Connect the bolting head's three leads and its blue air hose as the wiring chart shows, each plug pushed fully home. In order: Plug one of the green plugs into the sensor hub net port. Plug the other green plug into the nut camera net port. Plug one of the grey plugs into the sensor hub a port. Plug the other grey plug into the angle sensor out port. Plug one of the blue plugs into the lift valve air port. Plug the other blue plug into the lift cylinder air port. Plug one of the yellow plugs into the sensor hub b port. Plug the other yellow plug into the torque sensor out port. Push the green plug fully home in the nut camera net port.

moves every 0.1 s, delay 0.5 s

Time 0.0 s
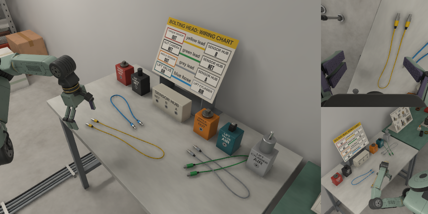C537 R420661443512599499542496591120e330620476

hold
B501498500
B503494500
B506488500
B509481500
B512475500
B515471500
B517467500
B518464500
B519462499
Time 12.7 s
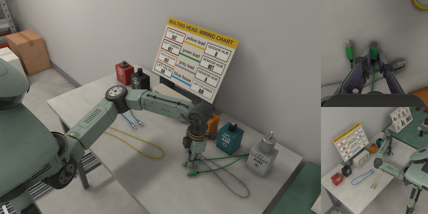C537 R533691410496600499474500597016e457644454

hold
hold
hold
hold
hold
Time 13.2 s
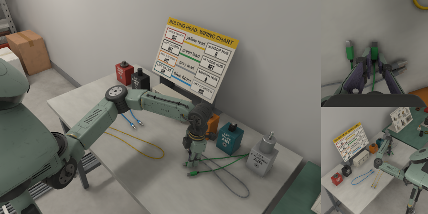C537 R533691410496600499474500597013e457644454

hold
hold
hold
hold
hold
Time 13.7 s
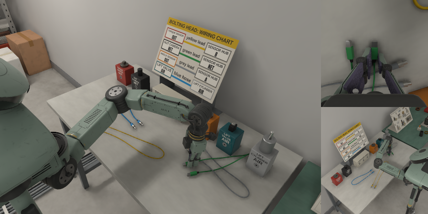C537 R533691410496600499474500597013e457644454

R500489500501498500500
R499475500501494500500
R495461501501488499500e495476497
R490454504502481497500e485470500
R478462508503474492500e469474508
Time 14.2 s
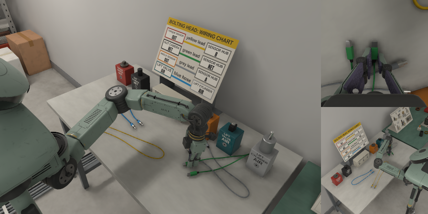C537 R533691410496600499474500597013e457644454

R468477511504470488500e453482516
R464484513503468486500e446485516
R463487514501466485500e443488514
R463490515499465485500e443492510
R464491517497465486500e444494506
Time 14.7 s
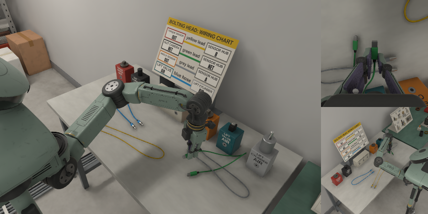C537 R529674411501600501452499588013e450632455

R466493519496464488500e447496503
R468494520494464490500e452498500
R470496522492463491500e455500498
R471497524492462492500e458498495
R474499525492462493500e463497493
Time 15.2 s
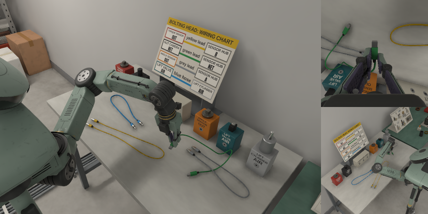C537 R512666418523597511414514549013e425627461

R475500526491461493500e465498492
R477501527490462494500e469500492
R479501530490463495500e473499491
R483503533490463495500e478498491
R486505536490462495500e483499493
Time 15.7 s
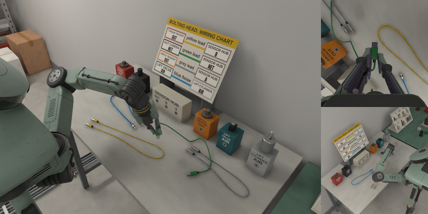C537 R493663431531593521411536473013e394626460

R490507540489463497500e491499496
R494509543488464498500e499499499
R499511549487463500500e508499503
R503513552487464501500e517501507
R505514552488465502500e525501509
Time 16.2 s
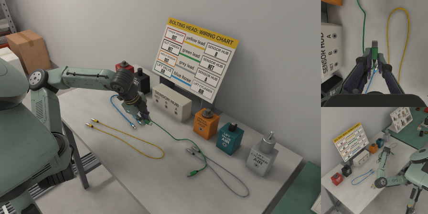C537 R482664448525594523458532415013e380626456

R507515552489466504500e530501510
R510517549491469504500e534505511
R513519542494474503500e533507510
R514519529498482502500
R513516516500490501500
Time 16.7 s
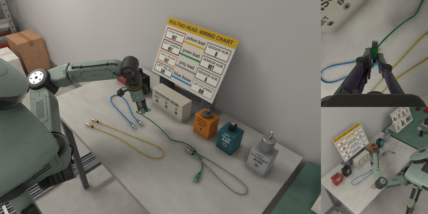C537 R480670474513598512524509403013e386626458

R508510506501496500500
hold
hold
hold
hold
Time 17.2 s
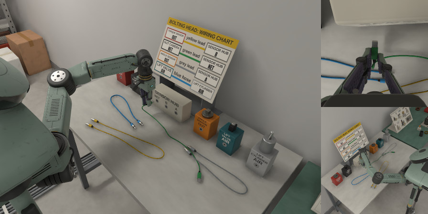C537 R486680496503600502566499425013e401630463

hold
hold
hold
hold
hold
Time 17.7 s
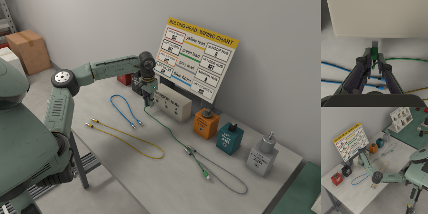C537 R488681497503600503568500427013e402630463

hold
hold
hold
hold
hold
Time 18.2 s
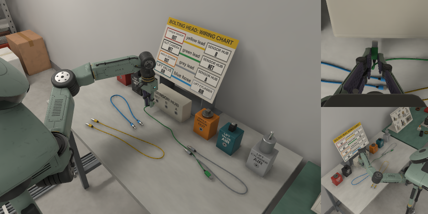C537 R488681497503600503568500426013e402630463

hold
hold
hold
hold
hold
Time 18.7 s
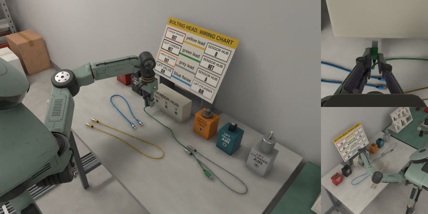C537 R488681497503600503568500426013e402630463

hold
hold
hold
hold
hold
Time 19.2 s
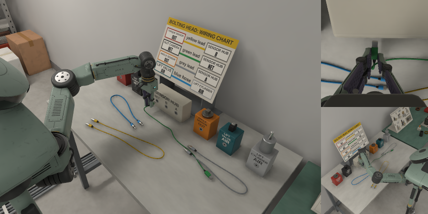C537 R488681497503600503568500426013e402630463

hold
hold
hold
hold
hold
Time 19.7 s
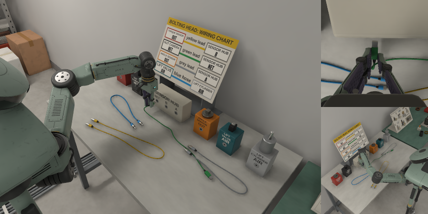C537 R488681497503600503568500426013e402630463

hold
hold
hold
hold
hold
